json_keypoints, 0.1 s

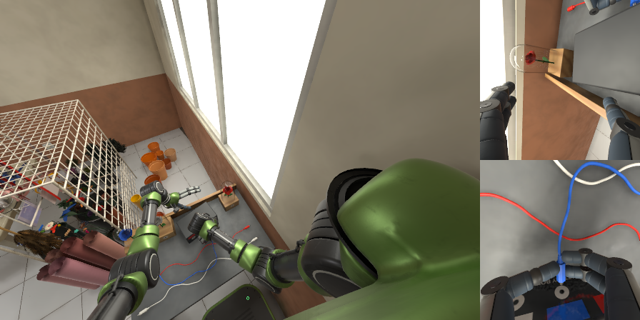R 459 -46 827, -2 22 -98, -25 94 21, 3, tips 0 -9 123, 12 10 130, -12 12 131. L 646 -45 959, -3 -83 -55, -5 55 -83, 126, tips 0 75 145, 12 -74 146, -12 -74 146. Base. Camera 105 -40 1761, 60 -35 -72, -50 -87 0
{"right": {"points": [461.6, -71.4, 944.6, 461.8, -56.2, 825.0, 456.1, -34.9, 829.9], "thumb": [0.0, -8.9, 123.2], "index": [11.5, 10.1, 129.8], "middle": [-11.5, 11.6, 130.7]}, "left": {"points": [648.9, 55.1, 1025.3, 641.6, -4.8, 898.5, 649.4, -85.3, 1020.2], "thumb": [0.0, 75.3, 145.2], "index": [11.5, -74.1, 146.3], "middle": [-11.5, -74.3, 146.4]}, "base": [0.0, 0.0, 0.000]}

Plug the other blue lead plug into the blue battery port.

{"right": {"points": [467.9, -69.3, 945.1, 466.3, -54.0, 825.7, 461.3, -35.1, 829.9], "thumb": [0.0, 7.4, 111.8], "index": [11.5, -6.3, 118.8], "middle": [-11.5, -7.6, 118.5]}, "left": {"points": [645.6, 53.3, 1016.9, 638.0, -6.6, 890.0, 645.5, -87.1, 1011.7], "thumb": [0.0, 75.1, 145.0], "index": [11.5, -73.4, 146.5], "middle": [-11.5, -74.2, 146.2]}, "base": [-0.1, 0.0, 0.000]}
